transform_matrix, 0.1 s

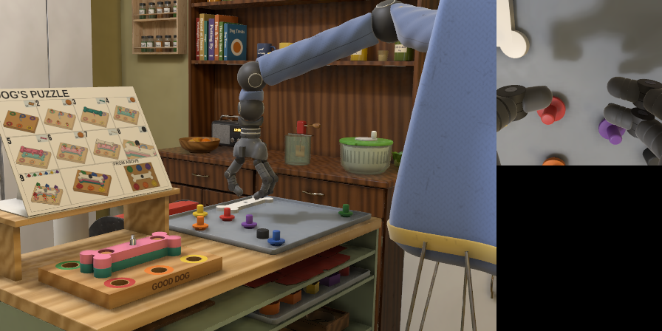R 837 -374 958, 0 0 -100, -100 -2 0, 53, tips 0 -38 163, 15 36 164, -15 37 164. Base. Camera -244 1116 1338, 58 -80 -15, -81 -59 1
matrix: 0.025 -1.000 -0.001 0.837 -1.000 -0.025 0.002 -0.374 -0.002 0.001 -1.000 0.958; gripper: 0.053; thumb: 0.000 -0.038 0.163; index: 0.015 0.036 0.164; middle: -0.015 0.037 0.164
base: 0.000 0.000 0.000

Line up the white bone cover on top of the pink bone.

matrix: 0.016 -1.000 0.006 0.873 -1.000 -0.016 0.002 -0.415 -0.001 -0.006 -1.000 0.956; thumb: 0.000 -0.039 0.163; index: 0.015 0.036 0.163
